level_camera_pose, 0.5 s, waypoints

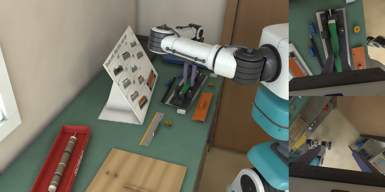R 788 461 1175, 0 100 0, 96 0 28, 128. L 220 738 1228, 0 100 0, 90 0 -43, 23. Base. Camera 782, 0 55 83, 100 -1 0
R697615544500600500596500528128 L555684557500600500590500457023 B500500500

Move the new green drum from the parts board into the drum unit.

L555686557500600500590500457040
